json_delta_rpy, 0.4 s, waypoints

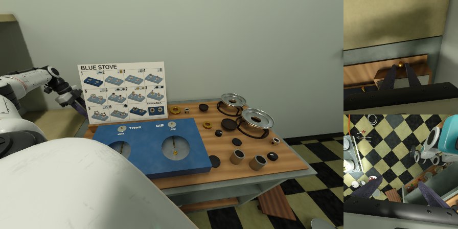R 220 -381 211, 0 0 -100, 0 100 0, 128. L 213 765 64, 19 -18 -96, 68 73 0, 34. Base. Head 40 41. Camera 134 54 519, 57 48 -66, 64 -76 0

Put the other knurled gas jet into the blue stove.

{"right": {"position": {"x": 0.1, "y": 0.1, "z": 0.0}}, "left": {"position": {"x": 7.7, "y": -7.6, "z": -31.6}}}
